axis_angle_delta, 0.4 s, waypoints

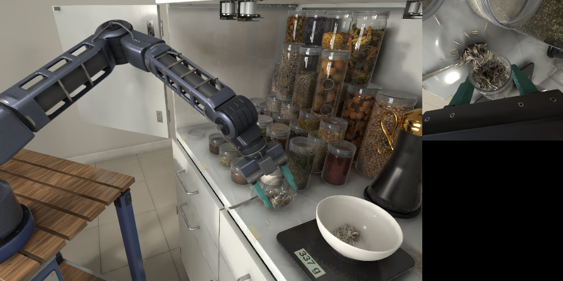R 791 239 42, 55 -2 -83, 67 60 43, 67. Camera 818 -293 453, -33 83 -46, 93 37 0

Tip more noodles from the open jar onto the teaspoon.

position: 0.0 -0.2 0.0; rotation: 0.72 0.68 0.12 4.0; gripper: 6.1
